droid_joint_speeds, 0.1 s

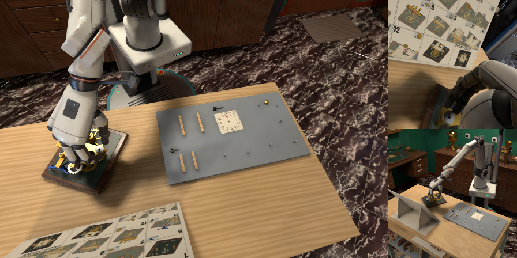R joints 36 8 114 -37 30 37, 523 -369 87, 1 -1 -100, 54 -84 1, 30, tips 21 41 177, 33 92 178, 9 92 178, -14 58 91, -30 55 84. Torso joints 391. Base. Camera 870 -300 661, -38 30 -87, 55 83 5

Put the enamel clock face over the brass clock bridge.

[0.00, 0.00, 0.00, 0.00, 0.00, 0.00, 0.78, 0.000, 0.000, 0.000, 0.000, 0.000, 0.000, 0.000, 0.000, 0.000, 0.000, 0.000, 0.000, 0.000, 0.000, 0.000, 0.000, 0.000, 0.000, 0.00]
